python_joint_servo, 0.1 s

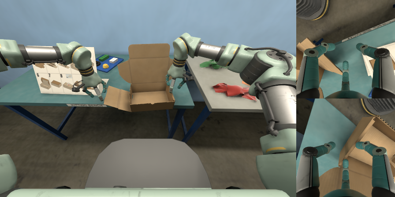R joints 99 28 -96 82 -117 108 104, 564 -150 94, 0 0 -100, -9 100 0, 59, tips 0 -38 147, 33 19 146, -32 19 146. L joints 117 44 -126 97 -97 86 115, 511 290 77, 0 0 -100, -10 100 0, 61, tips 0 39 147, 33 -19 146, -33 -19 146. Torso joints 255. Base. Head 0 47. Camera 102 2 490, 68 0 -73, 0 -100 0
right.servo_j([1.726, 0.481, -1.671, 1.428, -2.034, 1.891, 1.815])
right.gripper.move(0.059)
right.move_thumb(0.000, -0.038, 0.147)
right.move_index(0.033, 0.019, 0.146)
right.move_middle(-0.032, 0.019, 0.146)
left.servo_j([2.038, 0.771, -2.192, 1.692, -1.701, 1.503, 1.999])
left.gripper.move(0.061)
left.move_thumb(0.000, 0.039, 0.147)
left.move_index(0.033, -0.019, 0.146)
left.move_middle(-0.033, -0.019, 0.146)
torso.move(0.255)
base.move(0.000, 0.000, 0.000)
head.move(0.002, 0.823)

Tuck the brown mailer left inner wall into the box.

right.servo_j([1.708, 0.477, -1.682, 1.427, -2.046, 1.878, 1.824])
right.gripper.move(0.062)
right.move_thumb(0.000, -0.037, 0.147)
right.move_index(0.030, 0.021, 0.148)
right.move_middle(-0.036, 0.023, 0.148)
left.servo_j([2.031, 0.641, -2.151, 1.684, -1.659, 1.497, 2.111])
left.gripper.move(0.062)
left.move_index(0.033, -0.020, 0.146)
left.move_middle(-0.034, -0.020, 0.146)
